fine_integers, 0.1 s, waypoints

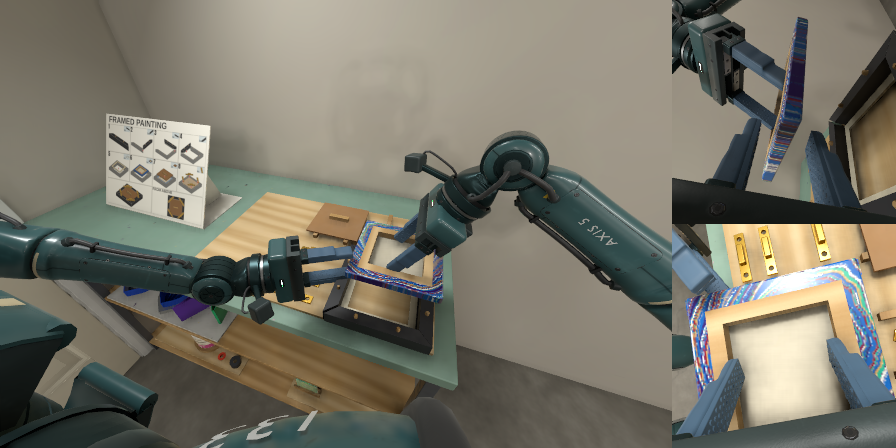R 431 22 166, -1 50 -87, 100 -1 -2, 71. L 379 107 155, 50 -87 -1, -2 0 -100, 40. Base. Camera 111 28 462, 74 26 -62, 33 -94 0
43095,2248,16588,-19381,-19120,-4959,7150,37865,10666,15509,-5300,19410,-19294,3969,0,0,0

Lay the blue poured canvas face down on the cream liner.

43072,2242,16700,-19397,-19111,-4962,7470,36397,18936,15752,-5173,19373,-19267,3969,-6,13,-1
